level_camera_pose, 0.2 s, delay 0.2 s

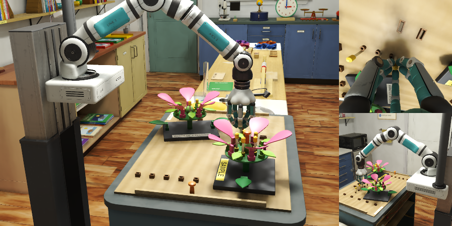R 265 562 1456, 0 100 0, -76 0 -65, 17, tips 0 -16 146, 15 -5 147, 10 14 146, -10 13 147, -16 -5 147. Base. Camera 634, -1 33 94, 100 3 0
R566640614500600500424500435017t500500500i500500500m500500500r500500500l500500500 B500500500

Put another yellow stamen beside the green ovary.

R566640614500600500424500435000t500505500i495502500m496494500r504494500l505502500
